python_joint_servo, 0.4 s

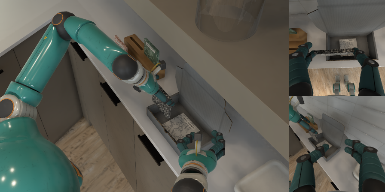R joints 130 113 -73 131 105 -36 96, 488 -194 260, 71 60 -38, 69 -70 19, 40, tips 0 -29 145, 12 28 147, -12 28 147. L joints 141 59 -81 112 -96 87 -11, 537 64 169, 59 0 -80, -8 -100 -6, 98, tips 0 49 150, 12 -70 147, -12 -61 147. Torso joints 385. Base. Camera 91 -538 1002, 35 56 -75, 85 -53 0
right.servo_j([2.265, 1.970, -1.272, 2.295, 1.827, -0.637, 1.683])
right.gripper.move(0.040)
right.move_thumb(0.000, -0.029, 0.145)
right.move_index(0.012, 0.028, 0.147)
right.move_middle(-0.012, 0.028, 0.147)
left.servo_j([2.461, 1.033, -1.408, 1.954, -1.670, 1.516, -0.198])
left.gripper.move(0.098)
left.move_thumb(0.000, 0.049, 0.150)
left.move_index(0.012, -0.070, 0.147)
left.move_middle(-0.012, -0.061, 0.147)
torso.move(0.385)
base.move(0.000, 0.000, 0.000)

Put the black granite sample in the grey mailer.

right.servo_j([2.263, 1.969, -1.274, 2.297, 1.823, -0.633, 1.685])
right.move_thumb(0.000, -0.029, 0.146)
left.servo_j([2.489, 0.816, -1.417, 1.799, -1.656, 1.528, -0.138])
left.gripper.move(0.083)
left.move_thumb(0.000, 0.030, 0.149)
left.move_middle(-0.012, -0.038, 0.148)
torso.move(0.386)
